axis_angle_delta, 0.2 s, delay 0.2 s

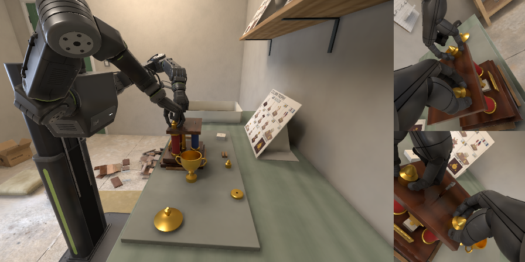R 432 -36 193, -1 0 -100, 100 10 -1, 19, tips 13 25 104, 20 57 105, 5 57 105, -8 34 48, -18 34 43. L 433 76 193, 0 3 -100, -27 96 3, 17, tips 15 -25 104, 21 -53 105, 5 -56 105, -8 -34 48, -18 -34 43. Base. Camera 567 -709 440, -6 93 -37, 100 6 0

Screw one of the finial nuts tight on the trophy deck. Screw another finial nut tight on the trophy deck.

right position: 0.2 0.0 0.1; rotation: -0.01 -0.02 -1.00 48.5; gripper: 0.4; thumb: 0.1 1.3 -0.4; index: -0.1 -0.7 -0.2; middle: -0.1 -0.8 -0.3; ring: 0.0 0.0 0.0; little: 0.0 0.0 0.0
left position: 0.3 -0.1 0.1; rotation: -0.04 0.00 -1.00 48.9; gripper: 0.2; thumb: -0.4 -1.6 -0.6; index: -0.1 0.6 -0.2; middle: 0.0 0.7 -0.3; ring: 0.0 0.0 0.0; little: 0.0 0.0 0.0
base: 0.0 0.0 0.0
